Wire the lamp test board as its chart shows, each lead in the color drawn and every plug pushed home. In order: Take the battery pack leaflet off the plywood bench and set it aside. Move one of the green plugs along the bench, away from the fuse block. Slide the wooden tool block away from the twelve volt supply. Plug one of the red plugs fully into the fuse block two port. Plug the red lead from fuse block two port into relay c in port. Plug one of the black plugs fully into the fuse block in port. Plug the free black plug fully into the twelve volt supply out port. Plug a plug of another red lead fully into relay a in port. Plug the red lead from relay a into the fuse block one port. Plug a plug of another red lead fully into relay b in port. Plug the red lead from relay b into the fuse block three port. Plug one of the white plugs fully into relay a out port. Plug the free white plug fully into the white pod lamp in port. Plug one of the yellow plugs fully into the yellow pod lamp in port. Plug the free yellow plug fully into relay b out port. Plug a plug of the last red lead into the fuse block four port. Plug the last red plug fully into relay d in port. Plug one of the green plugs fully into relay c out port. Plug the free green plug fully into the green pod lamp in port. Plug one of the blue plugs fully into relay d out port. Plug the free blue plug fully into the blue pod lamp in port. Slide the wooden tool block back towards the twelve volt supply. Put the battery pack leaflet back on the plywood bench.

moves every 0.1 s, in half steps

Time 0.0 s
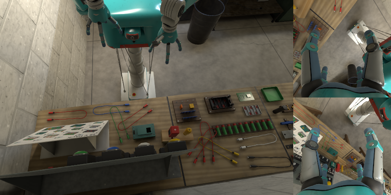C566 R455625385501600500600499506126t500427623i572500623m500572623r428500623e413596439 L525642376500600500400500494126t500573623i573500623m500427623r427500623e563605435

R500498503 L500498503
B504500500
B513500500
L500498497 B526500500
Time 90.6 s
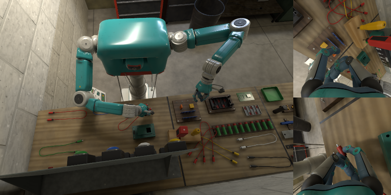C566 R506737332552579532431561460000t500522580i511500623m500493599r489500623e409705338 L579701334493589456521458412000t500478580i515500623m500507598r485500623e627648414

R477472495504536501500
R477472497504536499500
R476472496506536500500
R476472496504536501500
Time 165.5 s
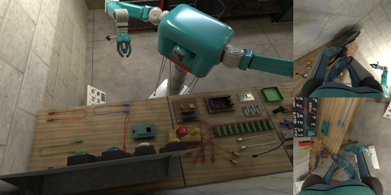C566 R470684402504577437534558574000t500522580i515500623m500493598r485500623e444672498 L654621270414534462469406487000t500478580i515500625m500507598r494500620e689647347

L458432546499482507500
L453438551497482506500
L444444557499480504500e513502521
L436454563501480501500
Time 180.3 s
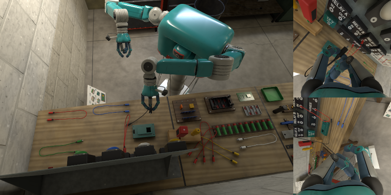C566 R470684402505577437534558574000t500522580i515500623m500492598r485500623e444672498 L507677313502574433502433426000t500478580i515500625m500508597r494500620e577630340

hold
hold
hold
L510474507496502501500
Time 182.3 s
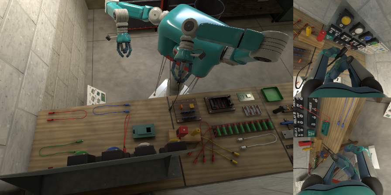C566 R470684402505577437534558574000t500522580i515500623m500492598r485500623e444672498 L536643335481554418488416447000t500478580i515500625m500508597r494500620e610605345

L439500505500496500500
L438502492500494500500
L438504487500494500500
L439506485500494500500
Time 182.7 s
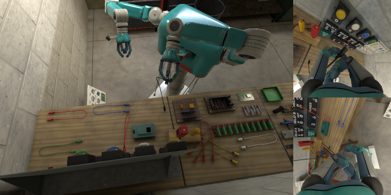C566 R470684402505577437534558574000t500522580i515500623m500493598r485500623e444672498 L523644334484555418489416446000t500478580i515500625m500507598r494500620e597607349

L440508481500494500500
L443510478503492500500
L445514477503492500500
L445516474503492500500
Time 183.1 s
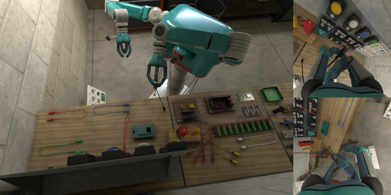C566 R470684402504577437534558574000t500522580i515500623m500493598r485500623e444672498 L512646330488556418492417444000t500478580i515500625m500508597r494500620e585612351

L449516472501492501500
L460514478501494501500
L473508485500496500500
L487502493500498500500
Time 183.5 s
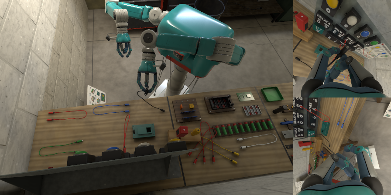C566 R470684401505577437534558574000t500522580i515500623m500493598r485500623e444672498 L501650324493557418495418443000t500478580i515500625m500507598r494500620e576619354

L494500497
hold
hold
hold
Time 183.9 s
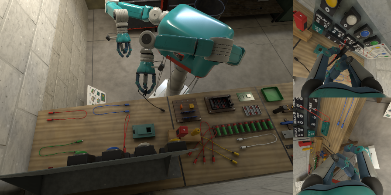C566 R470684402505577437534558574000t500522580i515500623m500493598r485500623e444672498 L500651324493557418495418443000t500478580i515500625m500508598r494500620e575620354

hold
hold
hold
hold
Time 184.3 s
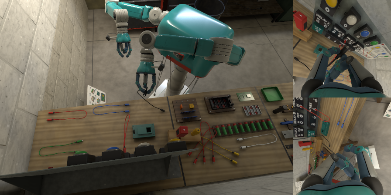C566 R470684402505577437534558574000t500522580i515500623m500492598r485500623e444672498 L500651324493557418495418443000t500478580i515500625m500508597r494500620e575620354

hold
hold
hold
hold
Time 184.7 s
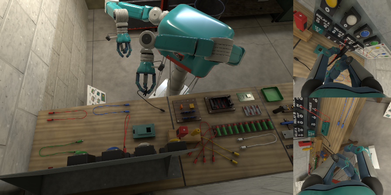C566 R470684402505577437534558574000t500522580i515500623m500493598r485500623e444672498 L500651324493557418495418443000t500478580i515500625m500507598r494500620e575620354

hold
hold
hold
hold
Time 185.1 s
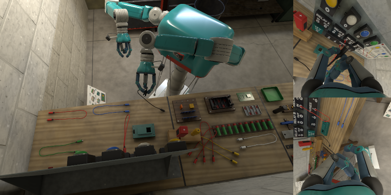C566 R470684402505577437534558574000t500522580i515500623m500493598r485500623e444672498 L500651324493557418495418443000t500478580i515500625m500508597r494500620e575620354

L496514490503496503500
L490534476506494503500
L484550462509492506500
L484556456510490507500
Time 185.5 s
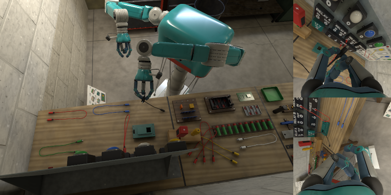C566 R470684402505577437534558574000t500522580i515500623m500493598r485500623e444672498 L498659318495561421501421439000t500478580i515500625m500507598r494500620e573624351

L485562455510490507500
L485564455510490507500
L490570456511488508500
L494572460510488510500
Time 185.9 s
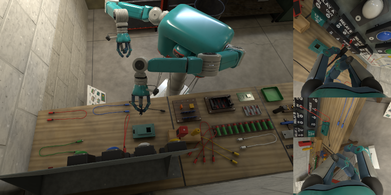C566 R470684402505577437534558574000t500522580i515500623m500493598r485500623e444672498 L495674308498567426510427433000t500478580i515500625m500508598r494500620e568634347

L500576466509488508500
L505576469509490508500
L507578470510490510500
L510578470510488510500
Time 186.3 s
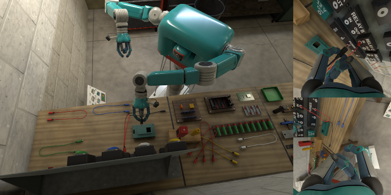C566 R470684402505577437534558574000t500522580i515500623m500492598r485500623e444672498 L495692301500572431521432429000t500478580i515500625m500508598r494500620e567643341

L512578473510488510500
L512578473510490510500
L512576473509490508500
L514576472507490507500
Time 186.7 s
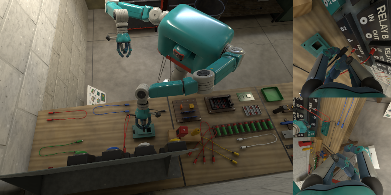C566 R470684401505577437534558574000t500522580i515500623m500493598r485500623e444672498 L498709295500577436531439427000t500478580i515500625m500507598r494500620e568652336

L517578472507492507500
L519576471507494507500e507536482
L521574470506494506500
L519572469504494504500
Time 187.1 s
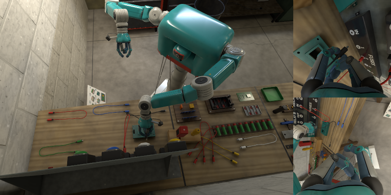C566 R470684402505577437534558574000t500522580i515500623m500493598r485500623e444672498 L502726288500580440537444426000t500478580i515500625m500508597r494500620e570661332

L518558462503496503500
L516538455501498504500
L512518459
L508504472
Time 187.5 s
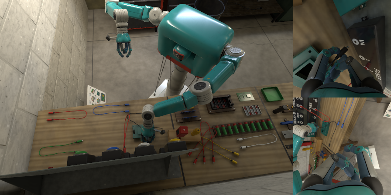C566 R470684401505577437534558574000t500522580i515500623m500493598r485500623e444672498 L504734279500580440540446426000t500478580i515500625m500507598r494500620e571669330

L503496486
L501496493
hold
hold
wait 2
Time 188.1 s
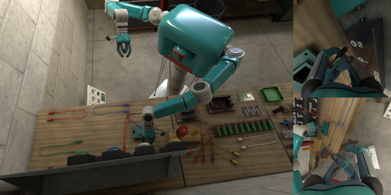C566 R470684402505577437534558574000t500522580i515500623m500493598r485500623e444672498 L504734278499580441540446426000t500478580i515500625m500508597r494500620e571670330

hold
Li483500491
Li481500490
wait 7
L501496496
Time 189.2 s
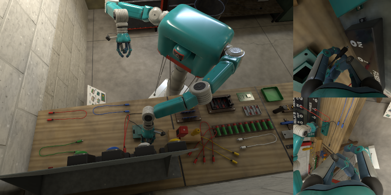C566 R470684402505577437534558574000t500522580i515500623m500493598r485500623e444672498 L504734278499580440540446426000t500478580i515500624m500508597r494500620e571670330

L500494492501502499500
L500494492
L500494492501504501500
L500494492501504501500
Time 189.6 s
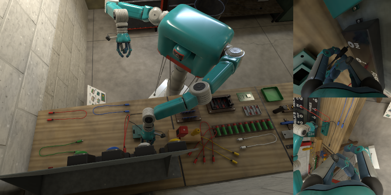C566 R470684402505577437534558574000t500522580i515500623m500493598r485500623e444672498 L504734275498581441538446425000t500478580i515500624m500507598r494500620e571671330

L501494490
L501496490500502500500
L501496493
L503498497
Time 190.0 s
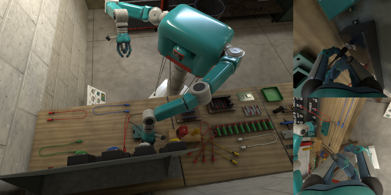C566 R470684401505577437534558574000t500522580i515500623m500493598r485500623e444672498 L504733273498581442537447424000t500478580i515500624m500508597r494500620e571671330

hold
hold
hold
hold
hold
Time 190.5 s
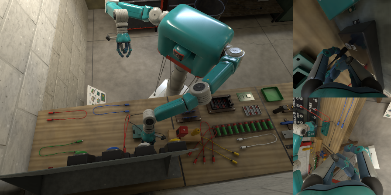C566 R470684402505577437534558574000t500522580i515500623m500493598r485500623e444672498 L504733273498581442537447424000t500478580i515500624m500507598r494500620e571672330

L503496500
hold
L503496500
hold
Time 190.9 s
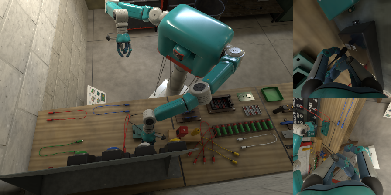C566 R470684402505577437534558574000t500522580i515500623m500493598r485500623e444672498 L504733273498581442537447424000t500478580i515500624m500508598r494500620e571671330

hold
L503496497
hold
L503498497
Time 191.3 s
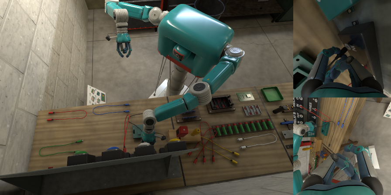C566 R470684402505577437534558574000t500522580i515500623m500492598r485500623e444672498 L504733273498581442537447424000t500478580i515500624m500508598r494500620e571672330

hold
hold
hold
hold
L504500496499500504500
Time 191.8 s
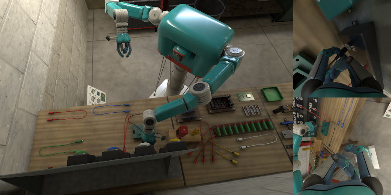C566 R470684402505577437534558574000t500522580i515500623m500493598r485500623e444672498 L504733273497581442537447424000t500478580i515500624m500508598r494500620e571672330

L506500494499500513500
L507498493497500523500
L508498494496500530500
L510498493495498534500
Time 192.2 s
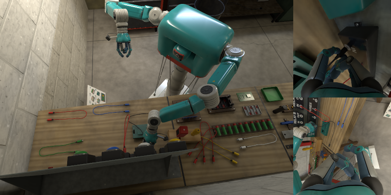C566 R470684402505577437534558574000t500522580i515500623m500492598r485500623e444672498 L505733272483578440546452425000t500478580i515500624m500508597r494500620e578668324

L508498494497498520500
L504498493501500493500
L500498492504500470500
L497498492504498462500
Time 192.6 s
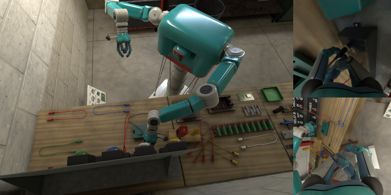C566 R470684402505577437534558574000t500522580i515500623m500493598r485500623e444672498 L505733272487579441544451425000t500478580i515500624m500507598r494500620e577668325

L500498492504498470500
L503498494
L506498494499500496500
hold
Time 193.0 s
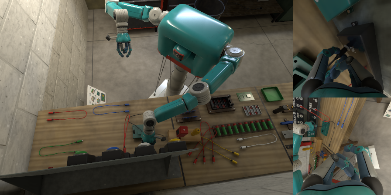C566 R470684402505577437534558574000t500522580i515500623m500493598r485500623e444672498 L504733272498581442537447424000t500478580i515500624m500508597r494500620e570673331

hold
L506498494500500500500i504500498r491500500
Li509500499
Li509500499r491500500
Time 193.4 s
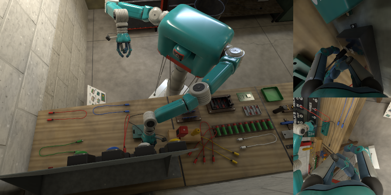C566 R470684402505577437534558574000t500522580i515500623m500492598r485500623e444672498 L505733271498581442537447424000t500478580i517500623m500508598r490500619e571673330

Li504500500r490500500
Li497500500r494500502
Li495500500r497500503
Lr500500503
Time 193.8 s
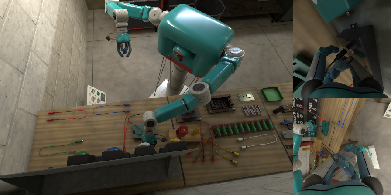C566 R470684401505577437534558574000t500522580i515500623m500493598r485500623e444672498 L505734271498581442537447424000t500478580i519500623m500508598r481500622e571673330

Li497500500r502500502
hold
hold
L500498506497504500500
L500498508496510499500
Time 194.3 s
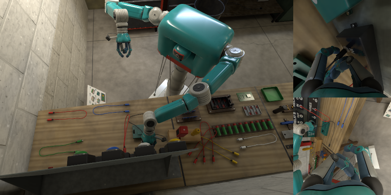C566 R470684401505577437534558574000t500522580i515500623m500492598r485500623e444672498 L505734271497581441536446424000t500478580i517500623m500508597r483500623e571672330

L502498510496512499500
L503500511496510501500
L502500513496512501500
L502500510494512500500
